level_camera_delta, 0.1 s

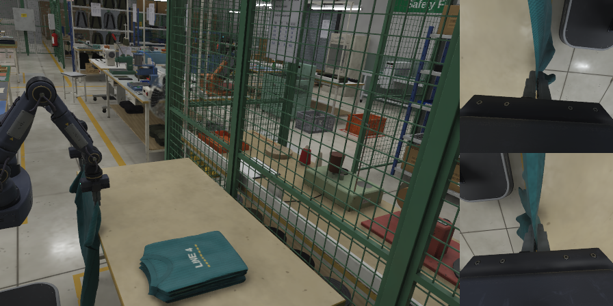R -513 780 1340, 4 100 2, 87 -4 48, 3. L -708 782 1688, 4 100 2, -87 4 -49, 3. Base. Camera 904, 3 35 94, 100 -8 0

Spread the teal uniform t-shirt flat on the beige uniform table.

R525525515499500503499 L526525516499500503499 B500500500
